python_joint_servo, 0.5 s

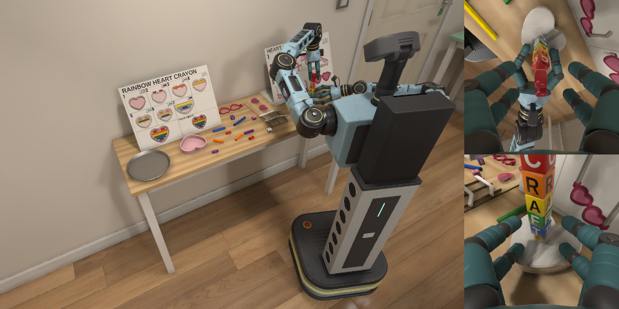R joints 69 42 -84 101 94 -17 68, 539 37 57, 37 85 -37, 92 -40 0, 43, tips 19 -30 131, 19 30 131, -19 30 131, -19 -30 131. L joints 112 17 -99 62 -62 92 31, 548 61 184, -4 -17 -98, 97 -24 1, 57, tips 19 37 131, 19 -36 131, -19 -36 131, -19 35 131. Torso joints 544. Base. Camera -777 597 923, 73 -6 -68, -11 -99 -4
right.servo_j([1.204, 0.728, -1.474, 1.770, 1.635, -0.304, 1.180])
right.gripper.move(0.043)
right.move_thumb(0.019, -0.030, 0.131)
right.move_index(0.019, 0.030, 0.131)
right.move_middle(-0.019, 0.030, 0.131)
right.move_ring(-0.019, -0.030, 0.131)
left.servo_j([1.959, 0.301, -1.730, 1.080, -1.075, 1.612, 0.540])
left.gripper.move(0.057)
left.move_thumb(0.019, 0.037, 0.131)
left.move_index(0.019, -0.036, 0.131)
left.move_middle(-0.019, -0.036, 0.131)
left.move_ring(-0.019, 0.035, 0.131)
torso.move(0.544)
base.move(0.000, 0.000, 0.000)

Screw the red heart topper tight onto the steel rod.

right.servo_j([1.200, 0.722, -1.475, 1.762, 1.642, -0.308, 1.170])
right.move_thumb(0.019, -0.029, 0.131)
right.move_middle(-0.019, 0.036, 0.131)
left.servo_j([1.912, 0.376, -1.666, 1.111, -0.999, 1.563, 0.520])
left.gripper.move(0.060)
left.move_thumb(0.019, 0.038, 0.131)
left.move_index(0.019, -0.038, 0.131)
left.move_middle(-0.019, -0.038, 0.131)
left.move_ring(-0.019, 0.039, 0.131)
